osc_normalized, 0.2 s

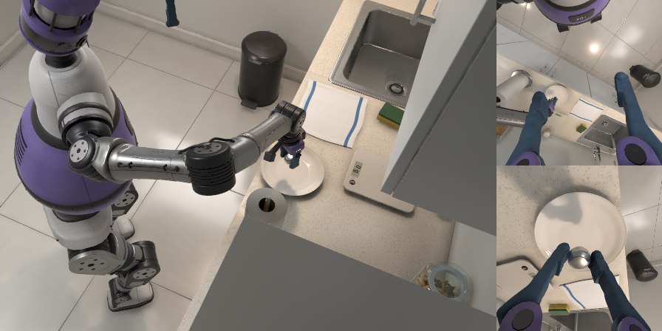R 575 -310 1000, 18 3 -98, -17 98 0, 31. L 305 -47 1399, 0 0 -100, 0 100 0, 100. Camera 68 -1007 2153, 27 51 -82, 92 -38 7

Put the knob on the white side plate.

[0.014, 0.018, -0.231, 0.000, 0.000, 0.000, 0.65, 0.000, 0.000, 0.000, 0.000, 0.000, 0.000, -1.00]
